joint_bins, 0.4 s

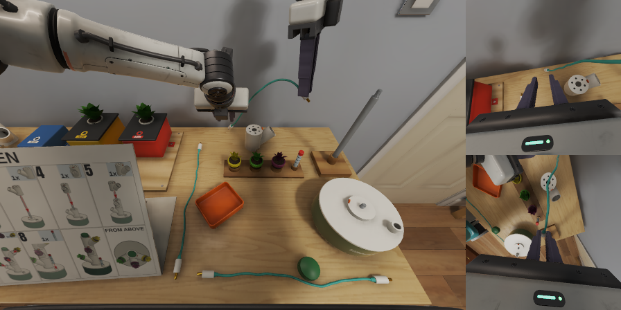R joints 120 13 -111 53 116 -109 -22, 540 -174 259, -11 -18 -98, 84 -54 0, 12. L joints 112 12 -117 90 73 -60 85, 615 26 122, 61 -2 -80, -3 -100 0, 31. Torso joints 274. Base. Head 0 49. Camera 148 0 461, 66 0 -75, 0 -100 0

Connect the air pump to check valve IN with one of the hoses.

129 113 140 108 135 136 157 0 119 124 126 115 124 134 124 62 127 128 128 128 128 128
